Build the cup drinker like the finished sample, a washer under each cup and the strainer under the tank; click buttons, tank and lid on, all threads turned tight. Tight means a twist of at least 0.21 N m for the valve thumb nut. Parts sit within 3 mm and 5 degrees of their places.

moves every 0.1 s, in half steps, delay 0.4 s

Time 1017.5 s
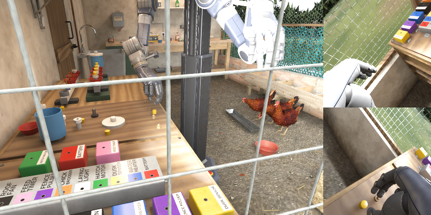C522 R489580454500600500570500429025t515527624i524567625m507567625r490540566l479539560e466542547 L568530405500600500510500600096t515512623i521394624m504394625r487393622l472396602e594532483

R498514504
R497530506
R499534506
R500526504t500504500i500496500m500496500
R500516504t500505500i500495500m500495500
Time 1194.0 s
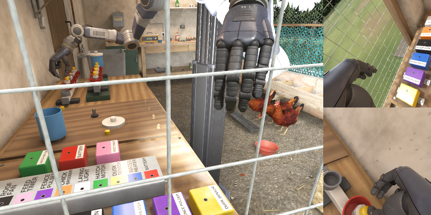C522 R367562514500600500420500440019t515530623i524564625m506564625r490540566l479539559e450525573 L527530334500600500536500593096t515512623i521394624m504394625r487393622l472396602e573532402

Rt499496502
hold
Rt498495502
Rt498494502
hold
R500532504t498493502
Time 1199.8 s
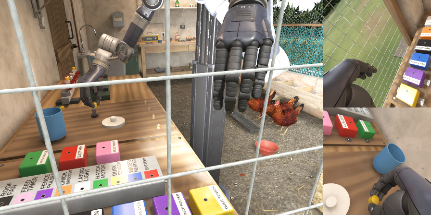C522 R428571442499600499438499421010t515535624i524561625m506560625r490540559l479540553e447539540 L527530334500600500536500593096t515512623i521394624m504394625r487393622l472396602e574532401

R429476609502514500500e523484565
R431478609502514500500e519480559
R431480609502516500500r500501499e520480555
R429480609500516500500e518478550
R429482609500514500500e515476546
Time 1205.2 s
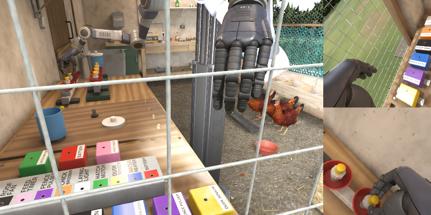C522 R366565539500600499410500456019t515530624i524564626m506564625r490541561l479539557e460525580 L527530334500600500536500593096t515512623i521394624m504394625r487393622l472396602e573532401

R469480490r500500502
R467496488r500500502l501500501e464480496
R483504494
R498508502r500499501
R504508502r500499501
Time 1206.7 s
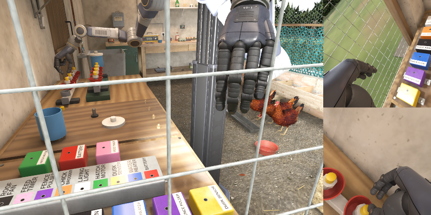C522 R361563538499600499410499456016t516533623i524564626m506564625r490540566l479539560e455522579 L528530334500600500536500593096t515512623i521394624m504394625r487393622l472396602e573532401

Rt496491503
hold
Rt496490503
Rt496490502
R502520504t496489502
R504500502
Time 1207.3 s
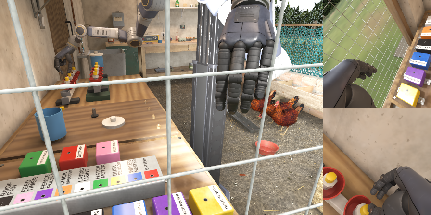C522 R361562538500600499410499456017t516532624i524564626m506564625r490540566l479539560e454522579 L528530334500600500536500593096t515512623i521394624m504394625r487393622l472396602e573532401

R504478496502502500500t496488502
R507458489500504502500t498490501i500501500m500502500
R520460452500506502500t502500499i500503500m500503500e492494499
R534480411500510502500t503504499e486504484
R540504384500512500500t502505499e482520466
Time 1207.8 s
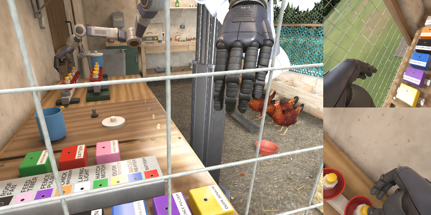C522 R361561537501600500410501457026t512523626i524564626m506564625r490540566l479539560e454522580 L526530334500600500536500593096t515512623i521394624m504394625r487393622l472396602e573532401

R541524374500514500500t501503499e477528451
R539536372500514500500e474532443
R541542374500514500500e473530435
R540548378500514500500e474528427
R540552380500514500500e477526423
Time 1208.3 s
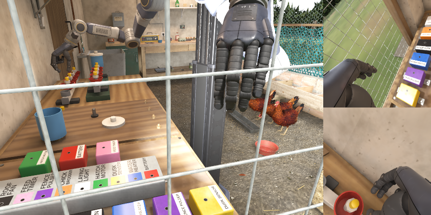C522 R369558513500600500406500466027t515525625i524567626m506567625r490540566l479539560e450525573 L527530334500600500536500593096t515512623i521394624m504394625r487393622l472396602e574532401

R537556391500514500500e478522425
R531556405500512502500e484516432
R524550432500508502500e490512447
R515540459498506500500e498508466
R506524485498504500500
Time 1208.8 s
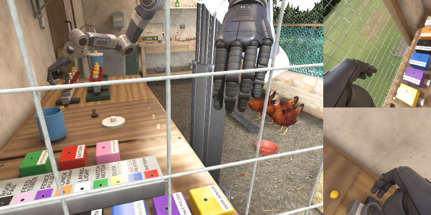C522 R380573477500600501402500480026t515526624i524567626m506567625r490540566l479539560e443532554 L527530334500600500536500593096t515512623i521394624m504394625r487393622l472396602e574532401

R502508498
hold
hold
hold
hold
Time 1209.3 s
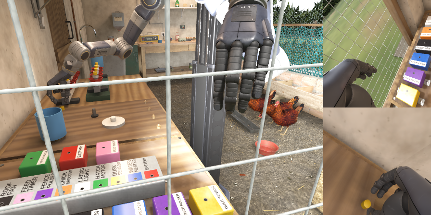C522 R382581469500600500401500484026t515526624i524567626m506567625r490540566l479539560e442534545 L527530334500600500536500593096t515512623i521394624m504394625r487393622l472396602e574532401

hold
R500500504
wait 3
R502514502
R502528500
R504532500
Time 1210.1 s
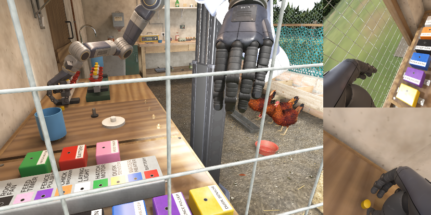C522 R382581469500600500401500484026t515526624i524567626m506567625r490540566l479539560e442534545 L527530334500600500536500593096t515512623i521394624m504394625r487393622l472396602e574532401

R504528500t500504500i500494500m500496500
R500518502t500505500i500493500m500495500
R500508502i500493500m500495500
Rt500504500i500494499m500495500
Rt500504500m500495500
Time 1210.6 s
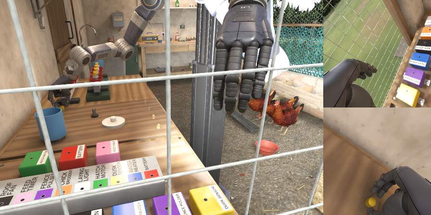C522 R383587469500600500401500483024t515527624i524566626m506566625r490540566l479539560e444536545 L527530334500600500536500593096t515512623i521394624m504394625r487393622l472396602e574532401

Rt500502500i500498500m500495500
Rt501504499i499497499m500499499l500500499
R502496502t501508498i499495499m500498498r500500497l500500497
R502476504t501508497
R499452508t501509497i499494498m500496498r500500497l501500497e487488509
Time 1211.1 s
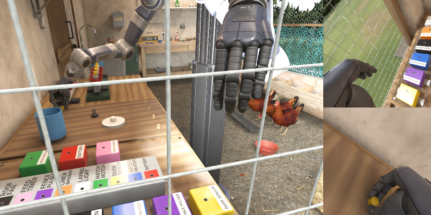C522 R382589469500600500401500483012t515531625i524558626m506558626r490540566l479539560e445536544 L527530334500600500536500593096t515512623i521394624m504394625r487393622l472396602e574532401

R496428520500502500500r500500497l501501498e482482518
R492412535r500500497l501501498e483480526
R487406561t501509498r500500497l500500498e491480539
R480410582500502500500t501510497i498494498m500495498r500500497l500500498e500480550
R476424602t501512497i498493498l500500498e509482557
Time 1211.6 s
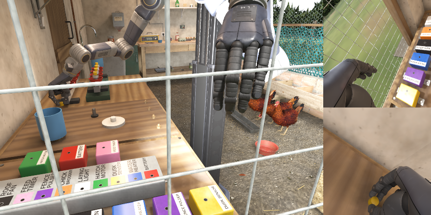C522 R382577472500600500401500484010t515532624i524557626m506559625r490540562l479540556e443534547 L527530334500600500536500593096t515512623i521394624m504394625r487393622l472396602e574532401

R473440612500502498500r500501498l500501498e517484562
R472454618r500501498l500501498e525486561
R470466621500502500500e532486558
R470476623e534488554
R469484625500502500500r499501499l500501499e535488548
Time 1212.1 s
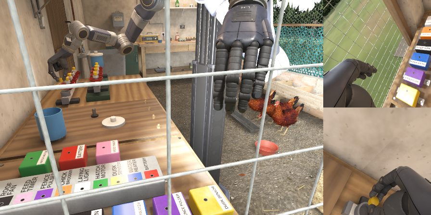C522 R376556497500600500401500486010t515533624i524557626m506558625r490541558l479541552e444529561 L527530334500600500536500593096t515512623i521394624m504394625r487393622l472396602e574532401

R469492627e533488542
R469500625500502500500e530486538
R469508625r500502499e527488531
R472516622502502500500e523490525
R475526608e516492518
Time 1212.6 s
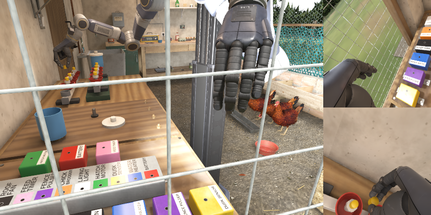C522 R368551527500600500401500487010t515533624i524557626m506558625r490542556l478542551e454526575 L527530334500600500536500593096t515512623i521394624m504394625r487393622l472396602e574532401

R480532588500502500500e511496509
R487534559e508502503
R494532532e506506499
R499520512
R502506504
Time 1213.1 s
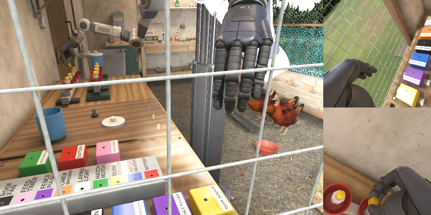C522 R360557558501600500401501489010t515533624i524557626m506558625r490543555l478542551e459523581 L527530335500600500536500593096t515512623i521394624m504394625r487393622l472396602e573532401

R502500500
hold
hold
hold
R502498498
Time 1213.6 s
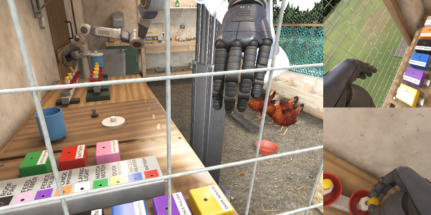C522 R359562562500600500401500489010t515533624i524557626m506558625r490543555l478542551e460524581 L527530334500600500536500593096t515512623i521394624m504394625r487393622l472396602e574532401

R504498498
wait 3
R500502500
R498506500
R498508500
R498506500
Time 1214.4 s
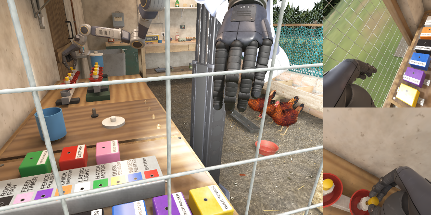C522 R359562562500600500401500489010t515533624i524557626m506558625r490543555l478542551e460524581 L527530334500600500536500593096t515512623i521394624m504394625r487393622l472396602e574532401

Rm500496499
hold
hold
R504502500
R504508500
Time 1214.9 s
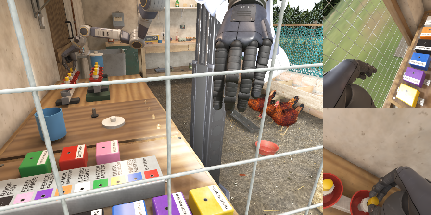C522 R359563561500600500401500489010t515533624i524558626m506559625r490543555l478542551e460525580 L527530334500600500536500593096t515512623i521394624m504394625r487393622l472396602e574532401

R504510500
R502508500
R502504500
hold
hold
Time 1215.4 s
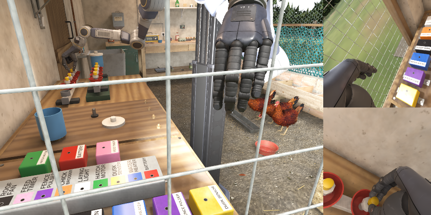C522 R359565561500600500401500489010t515533624i524558626m506559626r490543555l478542551e460526580 L527530334500600500536500593096t515512623i521394624m504394625r487393622l472396602e574532401

Rt501508498i499494498m500496499
R502498500t500503499i500498499m500499499
Rt500499500i500501500m500501500
R502496500t500498500i500502500m500502500
Rt500497500i499504500m500503500
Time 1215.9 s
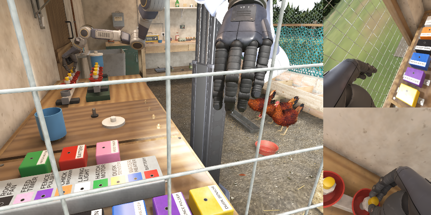C522 R359565561500600500401500489010t515533624i524558626m507559626r490543555l478542551e460526580 L527530334500600500536500593096t515512623i521394624m504394625r487393622l472396602e574532401

R502492500t500497500i499504500m500504500
R502478500i500505500m500504500r500499501l500500501
R500466502t501500500r500498504l500498504
R483474504l500499503
R467490504r500499506l500499504
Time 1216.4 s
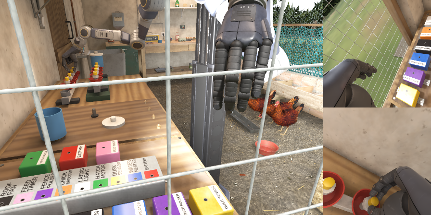C522 R359565561500600500401500489018t514529624i523562626m507562626r490543555l478542551e460526580 L527530334500600500536500593096t515512623i521394624m504394625r487393622l472396602e574532401

R474502501
R490506501i500499499r500500502l501498504
R502508500r500500502
R506508501m500499500r500500502l501499503
R506512503r500500502
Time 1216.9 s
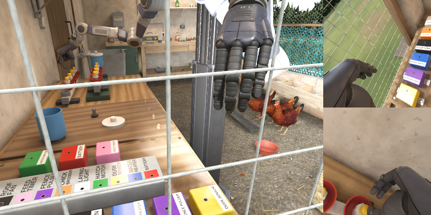C522 R354560562501600500401501489021t515529624i524565626m507565626r490541562l478541556e455522580 L527530334500600500536500593096t515512623i521394624m504394625r487393622l472396602e574532401

R504516502r500500502
R504522504e506504501
R504530504t499500500r500499501e508506499
R503534506t499499501e509510495
R504536504e509512495
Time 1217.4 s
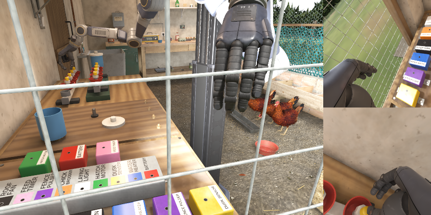C522 R354562562500600500401500489019t516530624i524564625m507564626r490541565l479539559e455523579 L527530334500600500536500593096t515512623i521394624m504394625r487393622l472396602e574532401

R502538504t498497501
Rt498496502
Rt498495502
hold
Rt497494502
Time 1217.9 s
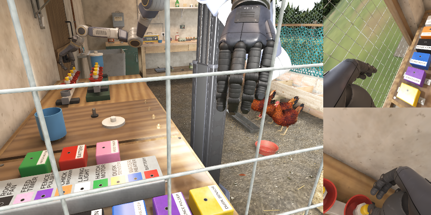C522 R355563562500600500401500489017t516532623i524564625m507564626r490540566l479539560e456523580 L528531334500600500536500593096t515512623i521394624m504394625r487393622l472396602e573532401

hold
R502534504t497494502
R502518502t497493502
R504496500
R507476495500498502500t497492502
R514458482500496502500t499493501i500502501m500502500
R536456450500490502500t501501499e511498507
R558466418500482502500e520510500
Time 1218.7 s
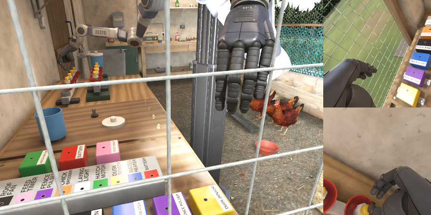C522 R355562562501600500401501489020t514529625i524564625m507564626r490540566l479539560e455523580 L527530334500600500536500593096t515512623i521394624m504394625r487393622l472396602e574532401

R570482395500480500500t502503499e523522491
R571494387500478500500t501502499e520526486
R572502385500478500500e514526482
R574506386500478498500e511526477
R574508384500476498500e505524474
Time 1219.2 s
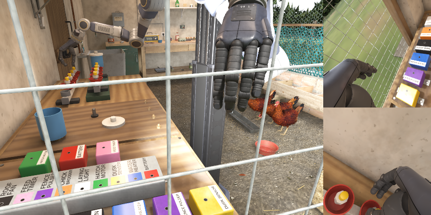C522 R365553545500600500403500478024t514527625i524566626m507566626r490540566l479539560e460525580 L527530334500600500536500593096t515512623i521394624m504394625r487393622l472396602e574532401

R574512386498476500500e501524472
R574514386498478500500e497524470
R576516386500478498500e492522465
R574518386500478498500e486520460
R571522387500478500500e483518458
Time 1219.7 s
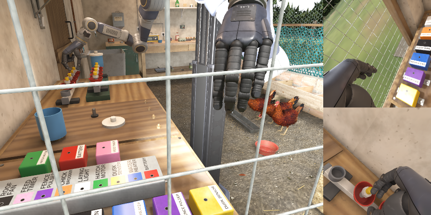C522 R385555513499600500410500457023t515528624i524566626m507566626r490540566l479539560e463532574 L527530334500600500536500593096t515512623i521394624m504394625r487393622l472396602e574532401

R571524387500478500500e479518455
R573526388498478500500e478516449
R573530390498478500500e478514445
R571534393498478500500e476512443
R564540403498478500500
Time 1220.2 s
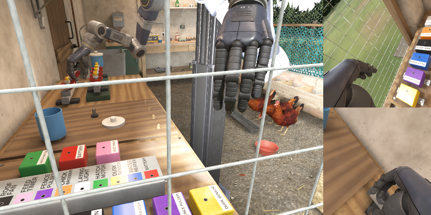C522 R405561481500600501420500439023t515528624i524566626m507566626r490540566l479539560e459537563 L527530334500600500536500593096t515512623i521394624m504394625r487393622l472396602e573532401

R554542418500482500500
R537540444500486500500
R520534470498492500500
R509520491498496500500
hold
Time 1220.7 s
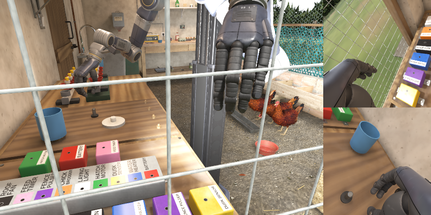C522 R423571453500600501434501425023t515528624i524566626m507566626r490540566l479539560e453541548 L527530334500600500536500593096t515512623i521394624m504394625r487393622l472396602e574532401

hold
hold
hold
hold
hold
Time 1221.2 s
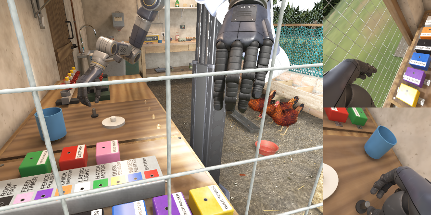C522 R425576449500600500437500422023t515528624i524566626m507566626r490540566l479539560e453541545 L527530334500600500536500593096t515512623i521394624m504394625r487393622l472396602e574532401

R498500504
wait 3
R504514504
R504530504
R504534504e511504507
R504530502t500503500i500494499m500495499
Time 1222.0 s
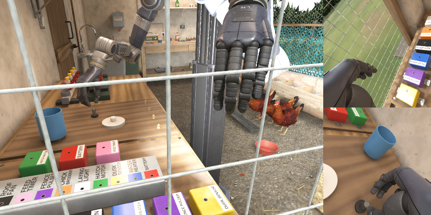C522 R425576449500600500437500422023t515528624i524566626m507566626r490540566l479539560e453541546 L527530334500600500536500593096t515512623i521394624m504394625r487393622l472396602e574532401

R500518504t500504500i500493499m500494499
R500508502t500504500i500494500m500494500
Rt500504500i500496500m500495500
R502500502t500504500i500496500m500496500
Rt500504500m500497500
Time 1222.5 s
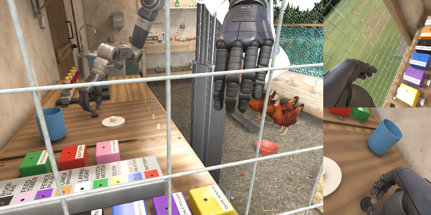C522 R425584449500600500437500422014t515531624i524560625m507561625r490540566l479539560e456543547 L527530334500600500536500593096t515512623i521394624m504394625r487393622l472396602e574532401

Rt500501500i500499500m500499500
R500496504t501505498i499498499m499498499r500500499l500500499
R495482507t501509497i499496498m499496498r500500497l500500497
R486466517t501511496i499495498m500495497l501500497
R466456534t501510497i499494498m500495498r500500497
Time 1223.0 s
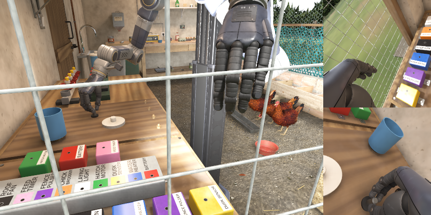C522 R426584449500600500437500422008t515534625i524557626m507557626r490540566l479539560e457543547 L527530334500600500536500593096t515512623i521394624m504394625r487393622l472396602e574532401

R444454552498502500500r500500497l501501497
R428456568e479472546
R419458577500502500500r500500497l500500498e476466552
R412462582r500500497l500500498e478464550
R412468582500502500500e481464546
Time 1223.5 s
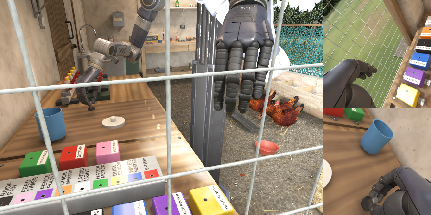C522 R418575456500600500437500423006t515536624i524557625m506556625r490540562l479539556e454540551 L527530334500600500536500593096t515512623i521394624m504394625r487393622l472396602e574532401

R412472582e483464542
R414478581500502500500r500501498l500501499e484466534
R421486571e487472527
R435496561500502500500e490478519
R455506545r499501499l500501499
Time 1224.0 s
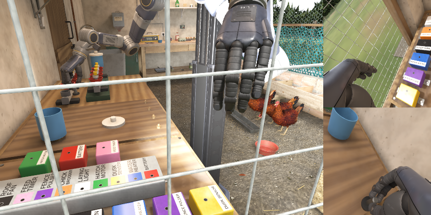C522 R394566477500600500436500423006t515536624i524557625m506556625r490540558l479540553e448530565 L527530334500600500536500593096t515512623i521394624m504394625r487393622l472396602e574532401

R473514527500502502500
R488512513
Ri498494498r500502499
hold
hold
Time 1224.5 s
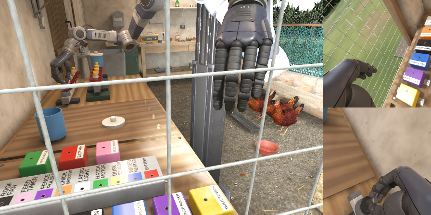C522 R378566492500600499434500425006t515536624i524557625m506556625r490541556l478541551e447526569 L527530334500600500536500593096t515512623i521394624m504394625r487393622l472396602e574532401

hold
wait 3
R504506500
R504514500
R504516500
R502514500
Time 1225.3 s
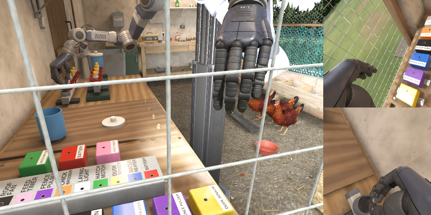C522 R378566492500600500434499425006t515536624i523557625m506556625r490543556l478542551e447526569 L527530334500600500536500593096t515512623i521394624m504394625r487393622l472396602e574532401

R502514502
R502516502
R502516502
R502516502
Rt500509497
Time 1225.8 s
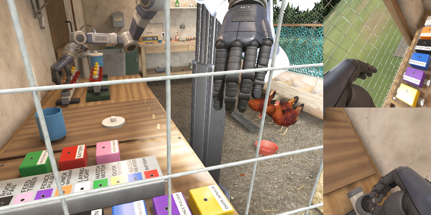C522 R379570492500600500434499425006t515536624i523557625m506556625r490543556l478542551e448528568 L527530334500600500536500593096t515512623i521394624m504394625r487393622l472396602e574532401

hold
hold
hold
R502498500t500507498i499495498m500497498
R502496500t500502500i500498500m500499500
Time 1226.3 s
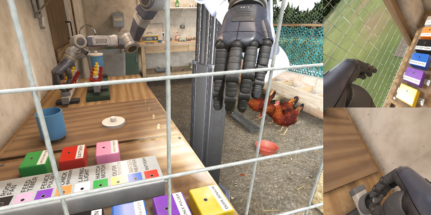C522 R378574492500600500434499425006t515535624i523557625m506556625r490543556l478542551e449529568 L527530334500600500536500593096t515512623i521394624m504394625r487393622l472396602e574532401

R502494502t500499500i500501500m500501500
R502492502t500498500i500503500m500502500
R502482498t500497500i500504500m500503500
R503472490t500501500i500499500m500499500
R509468471500498500500t501496500i500505500m500506500r500499502l500499501e477486493
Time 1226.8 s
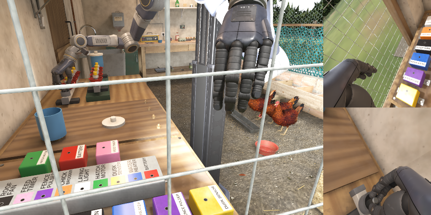C522 R379573492500600500434500425008t514534624i524557625m506557625r490543556l478542551e449529568 L527530334500600500536500593096t515512623i521394624m504394625r487393622l472396602e574532401

R518470450t501487500i500513500m500514500r500498504l500499503e468486484
R524472430500496500500t501479500i500522500m500522500r500499503
R528474417500496498500t500474500i500525500m500525500r500499506l501499505
R528476411500496500500t500473500i500526500m500526500
R531480409500496500500t500481500i500519500m500520500r500500504l500500503
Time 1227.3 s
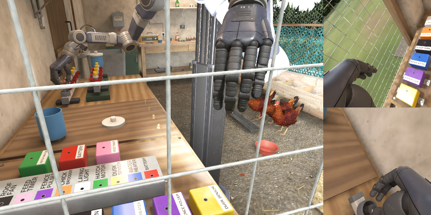C522 R380566485500600500435499424021t515528624i524564625m506564625r490542558l478541552e445526566 L527530334500600500536500593096t515512623i521394624m504394625r487393622l472396602e574532401

R531482407500496500500r500500502l500500502e459484441
R531484407500496500500r500500502e459480437
R531486409500496500500e466484432
R531486407498496500500l501500501e470486428
R531488407498496502500r500499501e474482425
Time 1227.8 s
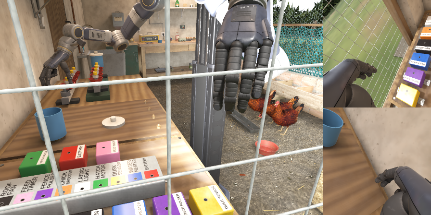C522 R389560458500600500438500421091t515494624i524600626m506600625r490541564l478540558e434524552 L527530334500600500536500593096t515512623i521394624m504394625r487393622l472396602e574532401

R531490407500496502500e479480421
R531490407500496500500e485480418
R531492409498496500500e492480416
R528496411498496500500l500499500e497478419
R526500416498496502500e501478422
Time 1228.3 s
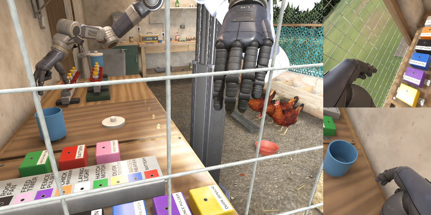C522 R397557432500600501441501419091t515493624i524600626m506600625r490540566l479540559e426518532 L527530334500600500536500593096t515512623i521394624m504394625r487393622l472396602e574532401

R524504428
R521506444500498500500
R514510463500498500500
R508514479
R503510492
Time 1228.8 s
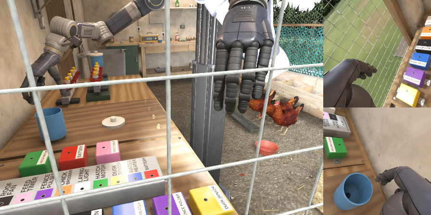C522 R404558408500600500444500417092t515493624i524600626m506600625r490540566l479539559e425513510 L527530334500600500536500593096t515512623i521394624m504394625r487393622l472396602e574532402

hold
hold
hold
hold
hold
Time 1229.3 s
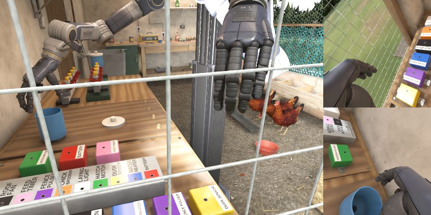C522 R405560404500600500444500417092t515493624i524600626m506600625r490540566l479539559e427512504 L527530334500600500536500593096t515512623i521394624m504394625r487393622l472396602e574532401

hold
R500498504
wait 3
R502510502
R502524502
R504530504
R502528504
R500526504
R502524504t500504500i500497500m500496500
